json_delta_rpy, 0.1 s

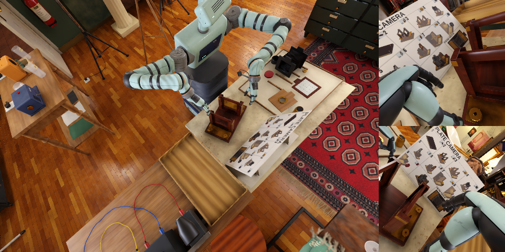R 458 -342 254, 0 0 -100, 99 17 0, 81, tips 13 -10 103, 18 89 104, 3 90 105. L 548 -69 121, -13 -28 -95, -91 42 0, 40, tips 13 -2 105, 13 -74 106, 5 -37 63. Base. Camera 867 -563 1037, -43 12 -89, 63 75 -20

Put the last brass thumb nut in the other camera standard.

{"left": {"position": {"x": 2.8, "y": 13.2, "z": 16.9}, "rotation": {"roll": 0.0, "pitch": 0.0, "yaw": -0.4}, "grip": 0.36, "thumb": {"thumb_x": 0.0, "thumb_y": -4.5, "thumb_z": 0.1}, "index": {"index_x": 0.0, "index_y": 4.5, "index_z": 0.0}}}
